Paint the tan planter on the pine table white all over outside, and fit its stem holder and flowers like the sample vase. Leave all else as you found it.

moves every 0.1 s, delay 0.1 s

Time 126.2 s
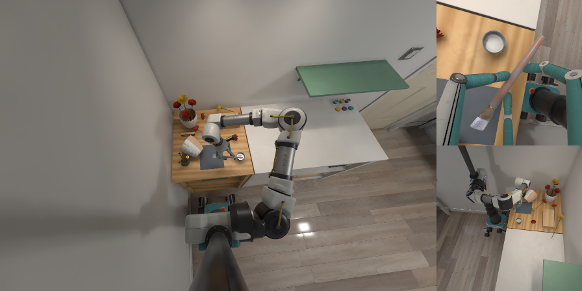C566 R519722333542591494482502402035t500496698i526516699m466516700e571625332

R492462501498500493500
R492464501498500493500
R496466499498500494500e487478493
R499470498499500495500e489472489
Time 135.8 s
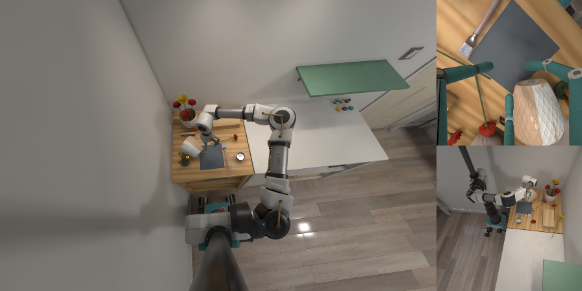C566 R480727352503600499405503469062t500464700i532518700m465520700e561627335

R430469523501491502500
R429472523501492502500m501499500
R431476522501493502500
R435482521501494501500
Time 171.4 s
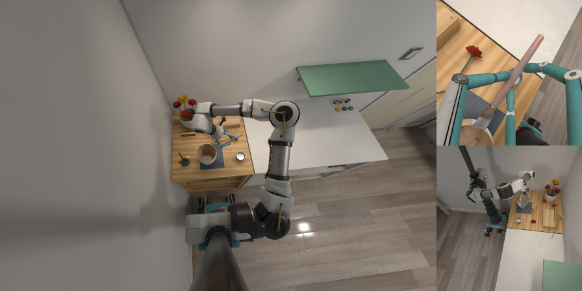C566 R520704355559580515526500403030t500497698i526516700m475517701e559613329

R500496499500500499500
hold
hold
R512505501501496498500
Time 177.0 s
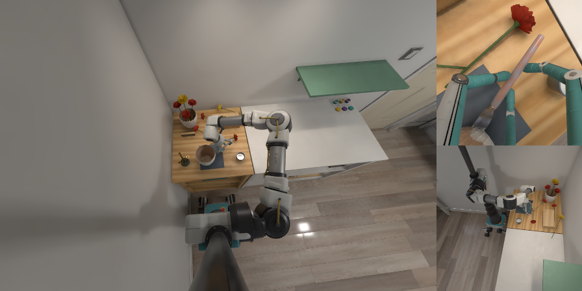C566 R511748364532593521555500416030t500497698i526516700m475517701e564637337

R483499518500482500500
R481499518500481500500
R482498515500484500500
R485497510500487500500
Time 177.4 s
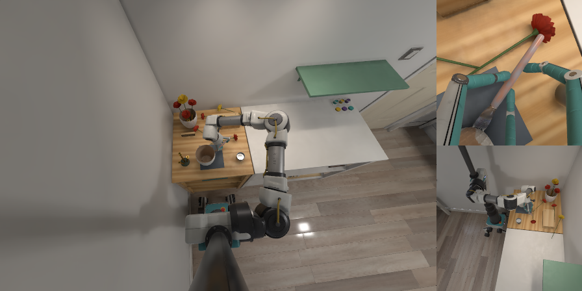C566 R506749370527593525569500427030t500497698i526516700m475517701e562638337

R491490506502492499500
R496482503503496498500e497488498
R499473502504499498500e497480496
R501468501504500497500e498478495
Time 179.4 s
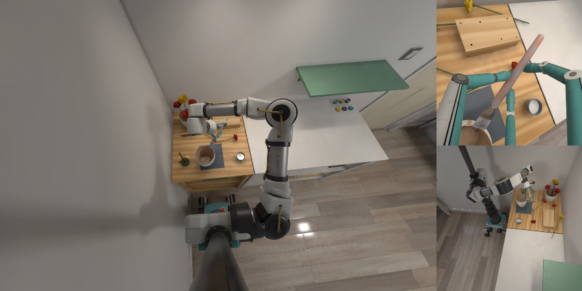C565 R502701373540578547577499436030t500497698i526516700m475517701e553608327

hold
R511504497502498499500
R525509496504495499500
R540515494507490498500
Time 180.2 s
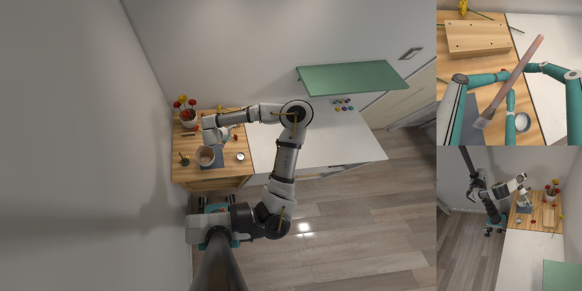C566 R518707372536571560585502448030t500497698i526516700m475517701e567607325

R550523482513484492500
R546527479512485492500
R540532477510487493500
R527534476507491495500
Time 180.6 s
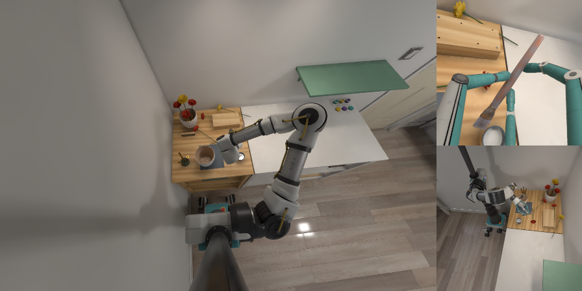C565 R535714368527558577594501466030t500497698i526516700m475517701e577608322

R514533477505495497500
R502529481e485532521
R497523485e485527517
R497511492e492513508
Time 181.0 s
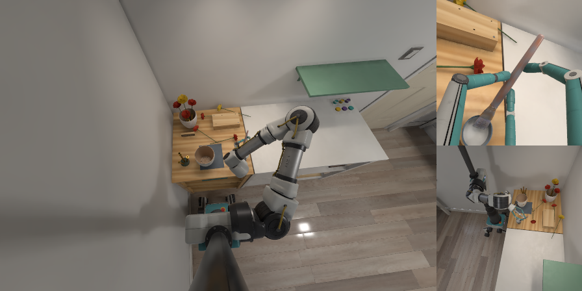C565 R542725361522552583597499474030t500497698i526516700m475517701e576619328

R499498499
R498485508499499500500
R493476516498498500500
R481471526496496500500e521472479
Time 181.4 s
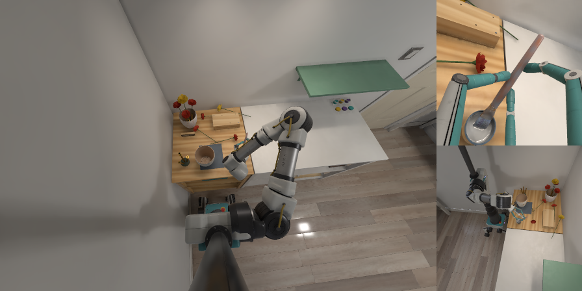C566 R542727360522551583597499475030t500497698i526516700m475517701e574621329

R467471534494494500500e521477481
R452474539491491500500e516486486
R441479541489489500500e510497494
R433483539488487500500
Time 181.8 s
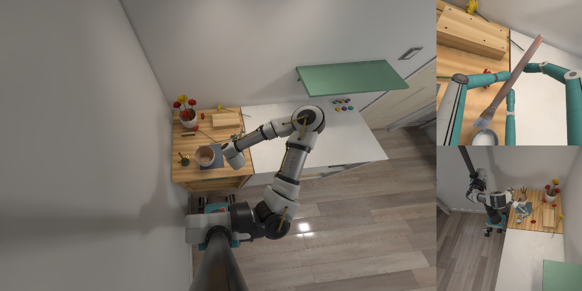C565 R532719371518557580598497480030t500497698i526516700m475517701e579613324

R429486536487485500500
R427487530487484500500
R425487523487484501500e474499508
R423488516488484501500e471501510
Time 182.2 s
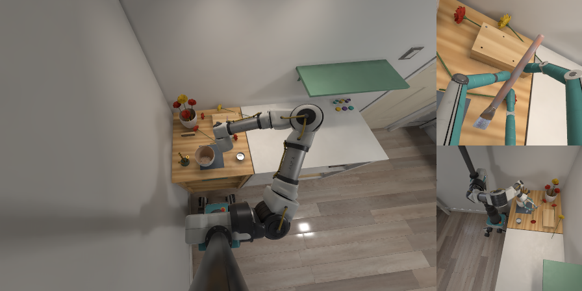C566 R508714383506569573600494497030t500497698i526516700m475517701e575612325

R422488510489484502500e468505511
R425489503490485502500e468507511
R430490498491487502500
R441491495494489502500
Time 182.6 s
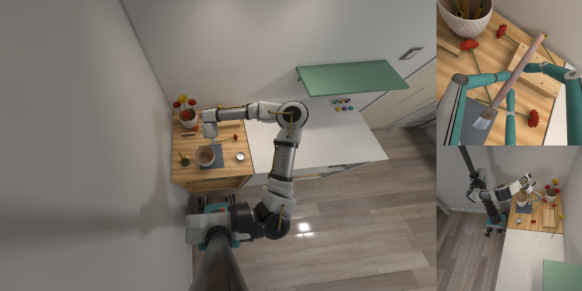C566 R481711387493578562599496515030t500497698i526516700m475517701e563612328

R453494493496492501500
R470500491497495501500
R484504490
R494505491
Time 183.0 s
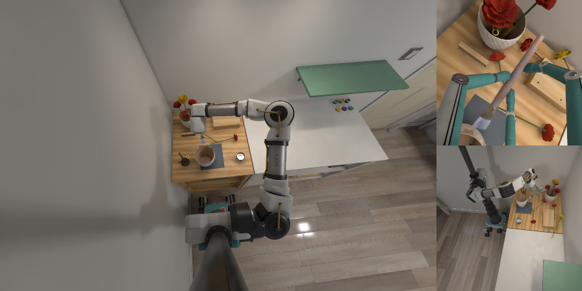C566 R464710385486582556597499526030t500497698i526516700m475517701e554615331

hold
hold
hold
R499499499
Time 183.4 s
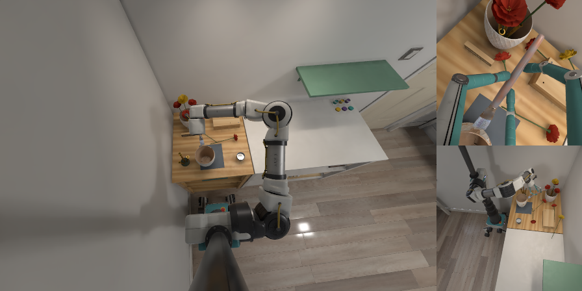C566 R462711383485582555596500526030t500497698i526516700m475517701e553616331

hold
hold
hold
R498499499
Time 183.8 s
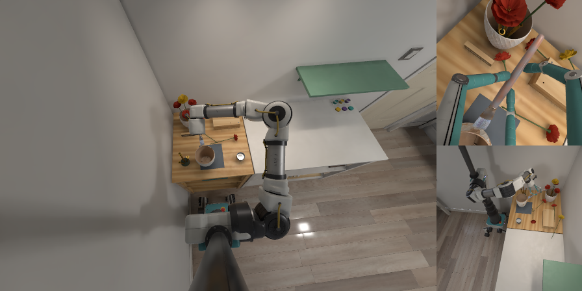C566 R462711383485582555596500526030t500497698i526516700m475517701e553616331

hold
hold
hold
hold
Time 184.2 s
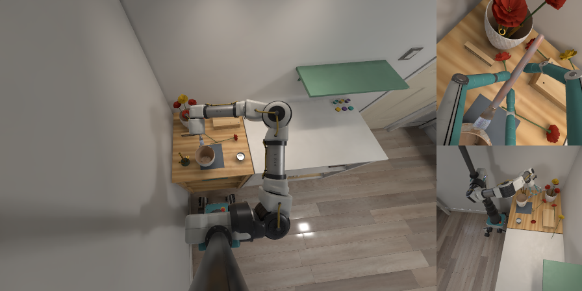C566 R462712383485582555596500526030t500497698i526516700m475517701e553616331

R501499493
R502499488
R502501488
R500504493
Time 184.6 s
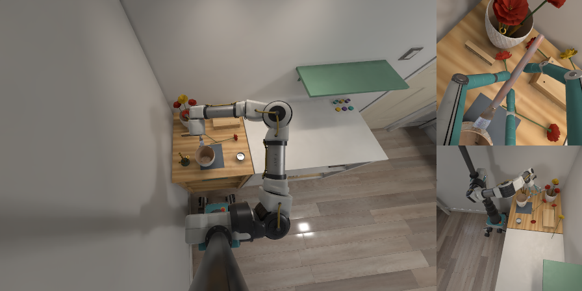C566 R462712381485582555596500526030t500497698i526516700m475517701e553615331

R499513498498500499500
R498521501496500499500
R499527502495500498500
R499530502495500498500e495519508
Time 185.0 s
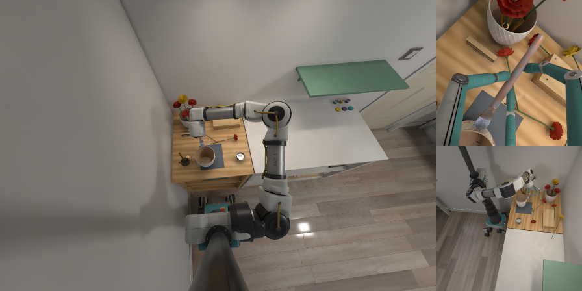C565 R462715380486583553596500526030t500497698i526516700m475518701e553617332

R499532500495500498500e494518507
R499533498494500499500
R499533496494500499500
R500533496494500499500
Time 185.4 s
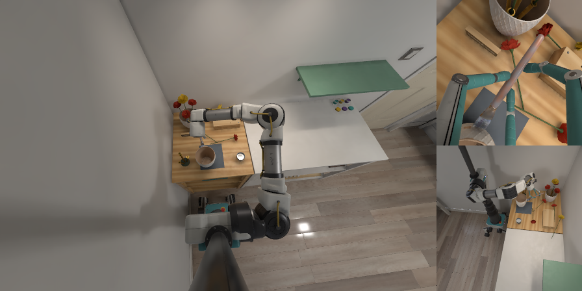C566 R463726380487587548596499526030t500497698i526516700m475518701e550623334

R501533494494500499500
R501533493494499498500
R501532492495499498500
R501530491495500499500
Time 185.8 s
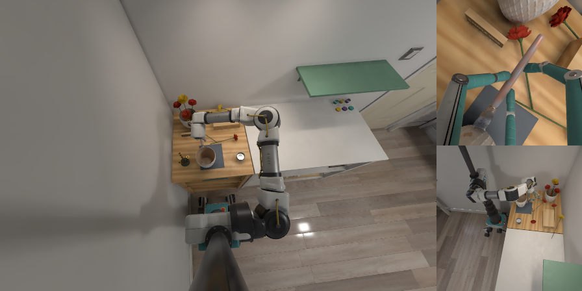C566 R463738378489590541596500527030t500497698i526516700m475517701e549631337

R500524492496500499500
R503516495497502499500
R519508500499514499500
R537503505500527500500e510496499
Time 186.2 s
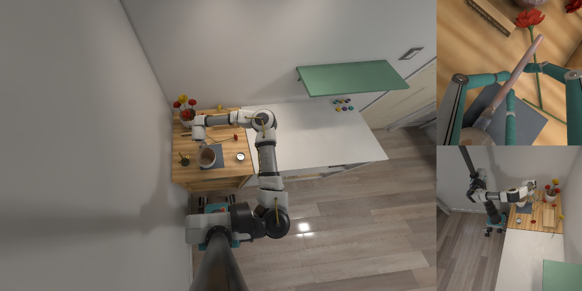C566 R464748376490593536596500526030t500497698i526516700m475517701e548637338

R551499503500538500500e513492498
R555498499500540500500e516490497
R547499493500535500500
R535497492500527499500
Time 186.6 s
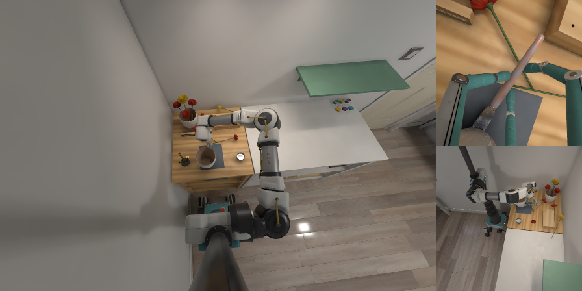C566 R480749377504593537599500490030t500497698i526516700m475517701e552634337

R520490494501517499500
R509482498502508498500
R503473501504502498500
R500468501505500497500
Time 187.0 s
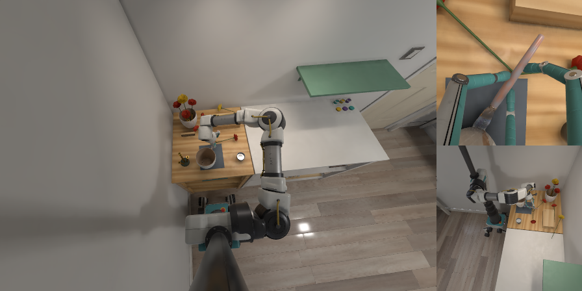C566 R490745375513592536594500465030t500497698i526516700m475517701e554631336

R500465501505500497500
R499464501505500497500
R499463500506500498500
R499462498506500498500e499474491
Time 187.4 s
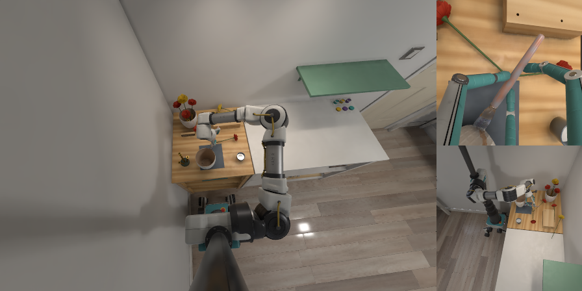C566 R491734376516590541594499465030t500497698i526516700m475517701e554624334

R499461496506500497500
R497460495506500497500
R496462493506500497500
R496462493506500497500
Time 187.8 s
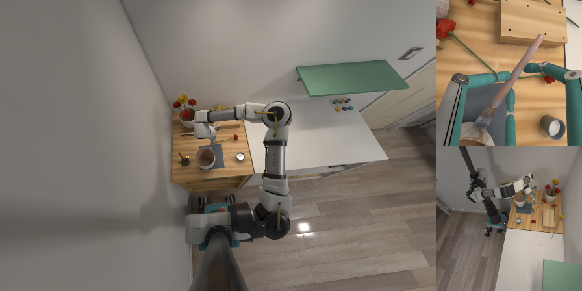C565 R490722377518586548594499465030t500497698i526516700m475518701e553616331

R497462492506500497500
R497463492506500498500
R498465496506500498500
R499469499505500498500
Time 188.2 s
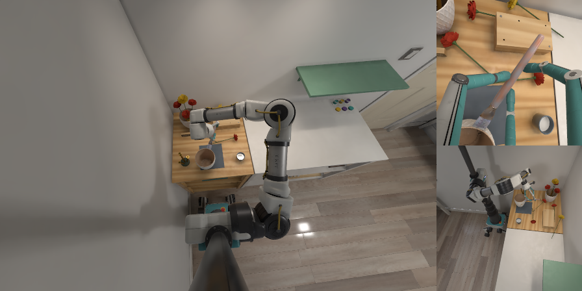C566 R490709375521582554594499465030t500497698i526516700m475518701e553608327

R500479501
R500490501502501499500
hold
hold
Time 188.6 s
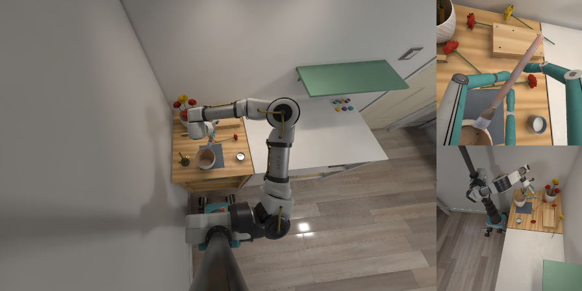C565 R490701375522579558594499465030t500497698i526516700m475518701e553604325

hold
R512510498500510508500e515505502
R526522497500521517500e531512504
R537531495499531524500e543520506
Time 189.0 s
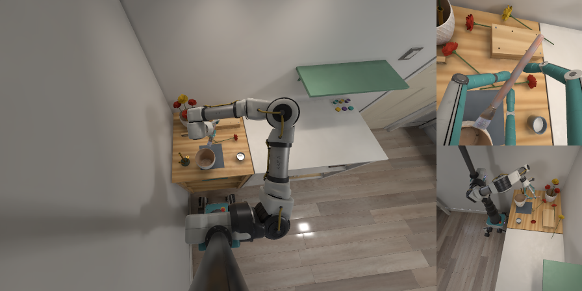C565 R491702375522579558593501462030t500497698i526516700m475518701e553604325

R538533494498535526500e547523505
R535533491498537526500
R531532488498539525500
R526532485497540524500
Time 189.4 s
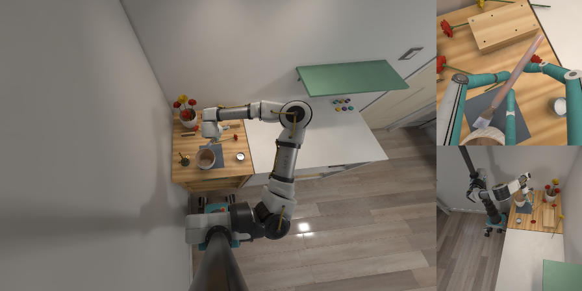C566 R503713373519586548567524430030t500497698i526516700m475518701e568610326

R523530484496540522500
R520530482496541521500
R518529480496541519500e528522498
R515529478495542518500
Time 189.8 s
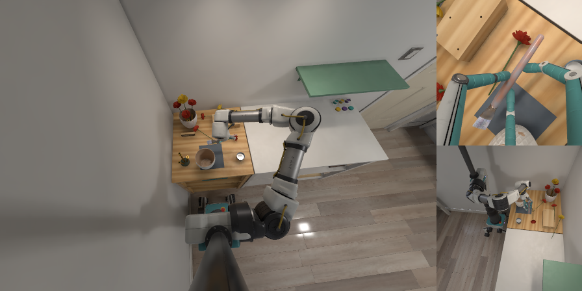C566 R511725367514592537519534408030t500497698i526516700m475518701e580619327

R512528477495543517500
R508528475494543516500
R505526474494544514500
R501525473493544513500e513522500
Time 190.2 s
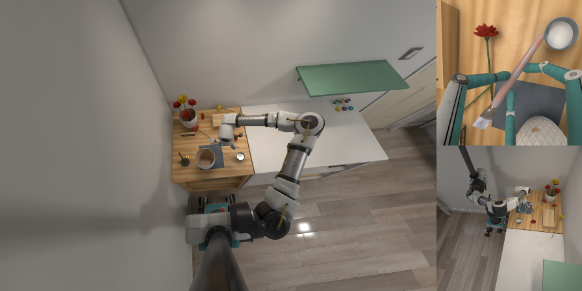C566 R516735359510596525465527410030t500497698i526516700m475518701e587627326

R498525473492544512500e511520500
R496526473492544510500
R496528474491544509500
R494530477491544507500
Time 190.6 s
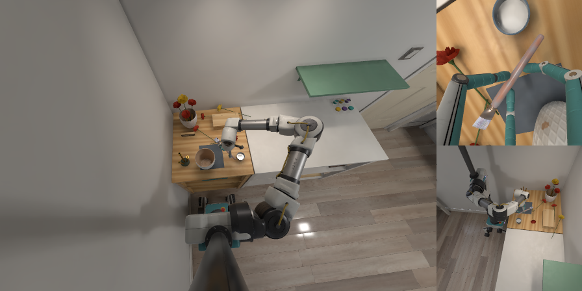C565 R516745349505599512422512439030t500497698i526516700m475518701e591634327

R493531481491540506500
R494530487494529504500
R496527492496517502500
R498520496e497511503
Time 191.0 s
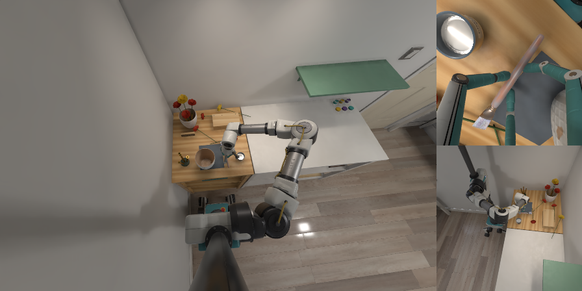C566 R514756342501600500402501481030t500497698i526516700m475518701e591643328

R499513498
R499506499
hold
R499500499501500500500
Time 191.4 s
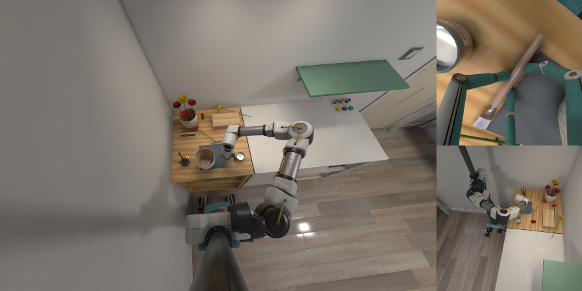C566 R513762341500600499401500487030t500497698i526516700m475518701e590646329

R499499499
hold
R500497499
R501488498
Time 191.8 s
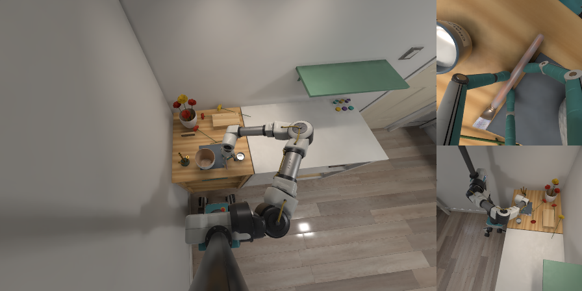C566 R513762341500600499401500487030t500497698i526516700m475518701e590646329

R504477497499498498500
R518465492496491492500
R533459488493483486500
R545456486489476480500
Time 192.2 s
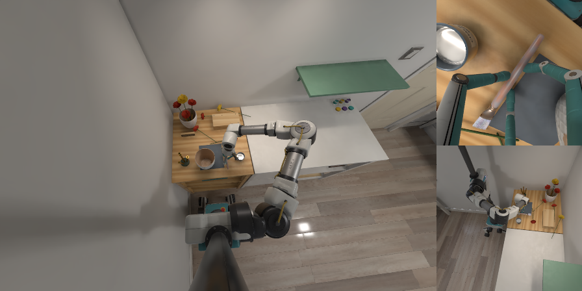C566 R516756340503600498401502484030t500497698i526516700m475518701e591643328

R549458487486473477500
R547460491483472476500e487475501
R543461495480472476500
R538462500477472477500
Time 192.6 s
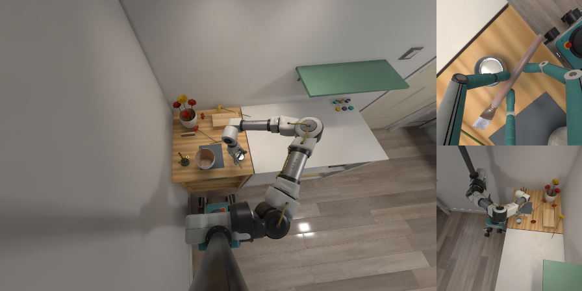C565 R533741336529595489413520454030t500497698i526516700m475518701e591634327

R534464503475473478500
R529467507473475479500
R525471508472476480500
R521478508471478481500
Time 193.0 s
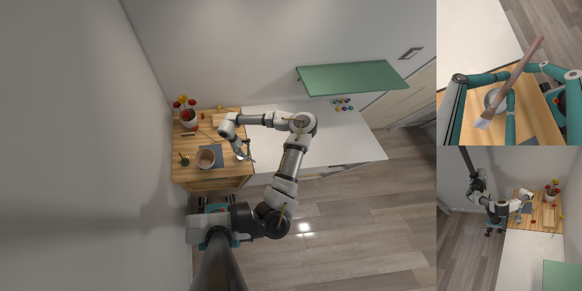C566 R548728336557579477439522424030t500497698i526516700m475518701e582629329

R518488506472481482500
R508503506478486486500
R498516505485491491500
R490522505492496495500
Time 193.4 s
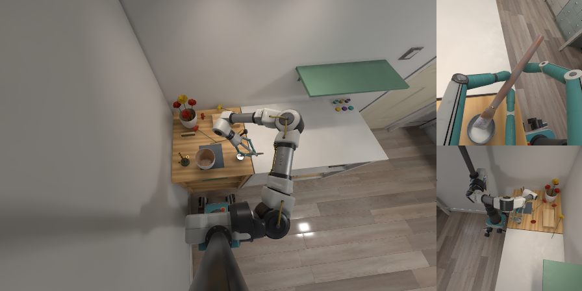C566 R556722338577556471462504408030t500497698i526516700m475518701e570632334

R489521504497498498500
R493512501
R498501499
R503488497
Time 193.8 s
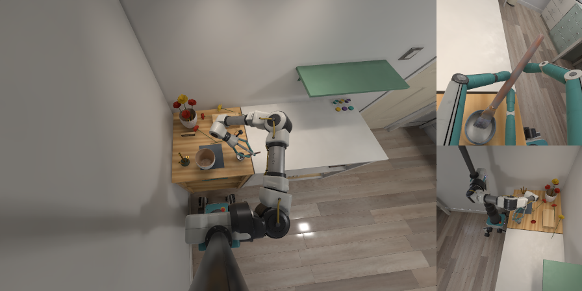C566 R554728340581551470466499406030t500497698i526516700m475518701e563639337

R505479496501499502500
R501473497500495504500
R495471499499491507500e512473491
R484472503499485511500e506472491
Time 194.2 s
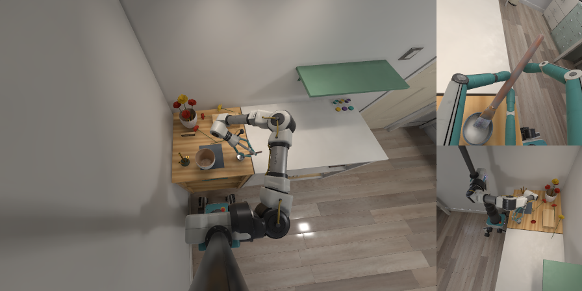C566 R555723339580553472468498405030t500497698i526516700m475518701e567635335

R474474508499480515500e506471490
R464477514499474519500
R457480519499469520500
R450483520500466519500
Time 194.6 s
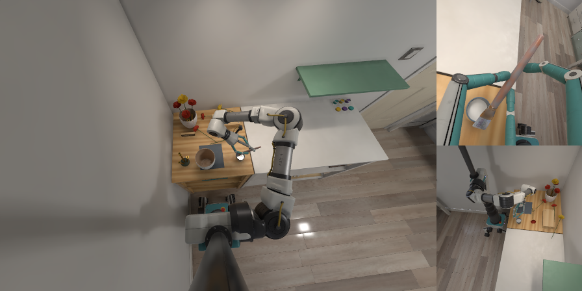C566 R548716343575565488490494401030t500497698i526516700m475518701e568625332

R446484520501467517500
R447486516502472513500
R452489512502478510500
R462495506502485506500
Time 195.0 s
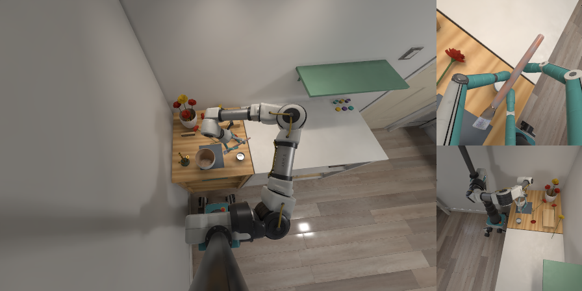C566 R529711352559579514529496404030t500497698i526516700m475518701e567618330

R471501501501491504500
R483503498
R491502498
hold
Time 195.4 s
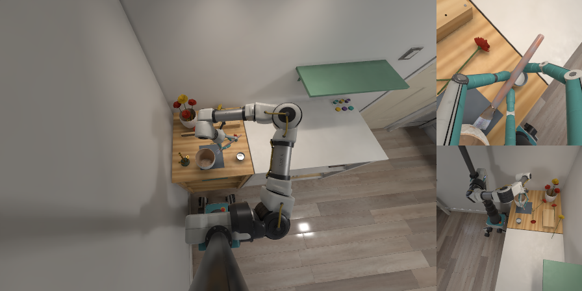C566 R518711354552582523542499409030t500497698i526516700m475518701e562618331

hold
hold
hold
R494499498501499500500
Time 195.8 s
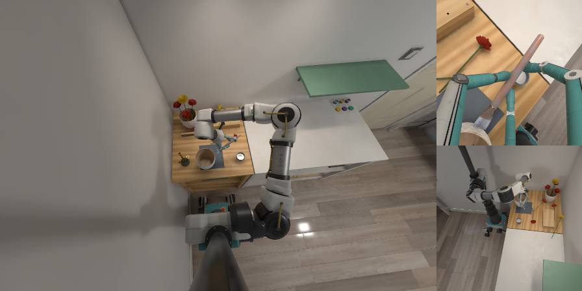C566 R517711354552582523542499409030t500497698i526516700m475518701e562618331

R489499497501498500500
R488501496500498500500e490499501
R492505497
R498513499499500502500
